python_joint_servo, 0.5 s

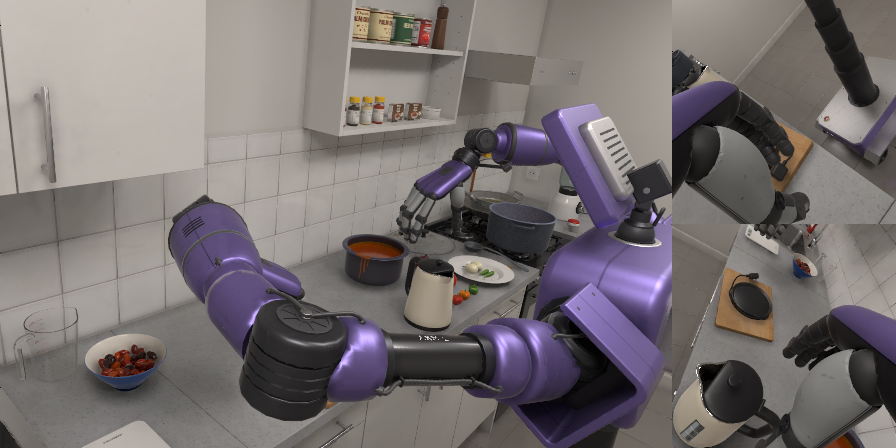R joints 126 55 -108 110 123 -58 -21, 649 -248 296, 0 -1 -100, 33 94 -1, 166, tips 26 -14 217, 37 178 219, 7 178 220, -22 179 213, -48 176 183. L joints 123 68 -116 96 138 -89 -87, 600 510 205, 0 0 -100, 37 93 0, 61, tips 26 -38 218, 37 -126 219, 7 -126 219, -22 -127 213, -48 -130 191. Torso joints 468. Camera -146 1219 875, 60 -72 -34, -74 -66 10
right.servo_j([2.208, 0.961, -1.876, 1.928, 2.142, -1.020, -0.362])
right.gripper.move(0.166)
right.move_thumb(0.026, -0.014, 0.217)
right.move_index(0.037, 0.178, 0.219)
right.move_middle(0.007, 0.178, 0.220)
right.move_ring(-0.022, 0.179, 0.213)
right.move_little(-0.048, 0.176, 0.183)
left.servo_j([2.147, 1.187, -2.021, 1.668, 2.407, -1.545, -1.514])
left.gripper.move(0.061)
left.move_thumb(0.026, -0.038, 0.218)
left.move_index(0.037, -0.126, 0.219)
left.move_middle(0.007, -0.126, 0.219)
left.move_ring(-0.022, -0.127, 0.213)
left.move_little(-0.048, -0.130, 0.191)
torso.move(0.468)

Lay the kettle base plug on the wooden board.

right.servo_j([2.225, 0.963, -1.910, 2.031, 2.105, -0.944, -0.282])
right.gripper.move(0.165)
right.move_little(-0.049, 0.177, 0.182)
left.servo_j([2.205, 1.313, -2.020, 1.691, 2.364, -1.545, -1.378])
left.gripper.move(0.062)
left.move_ring(-0.022, -0.126, 0.213)
torso.move(0.467)
